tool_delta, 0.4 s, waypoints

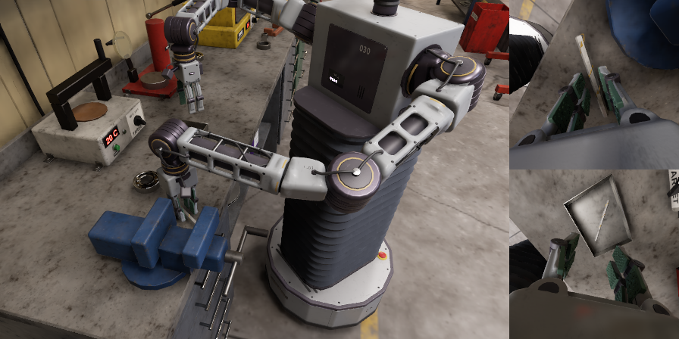R -206 544 961, 1 100 0, -55 1 84, 60. L -186 663 603, 0 100 1, -74 1 -67, 26. Camera 685, 0 66 76, 100 -1 0

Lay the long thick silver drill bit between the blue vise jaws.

R500500500500500500500 L500500503500500500500
